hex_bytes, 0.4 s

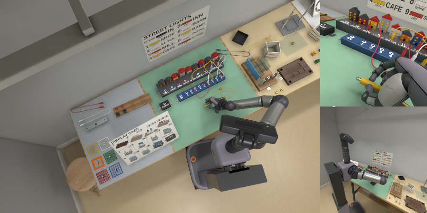R 193 1646 462, -49 85 -21, -40 -1 91, 1, tips 15 28 92, 17 46 93, 5 37 52, -9 35 47. Base. Camera 1687, -9 96 27, 100 9 0

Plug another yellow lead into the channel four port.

80198174D88B413529FFF8137FF7F580080080080080F7FA8008137F9800800800
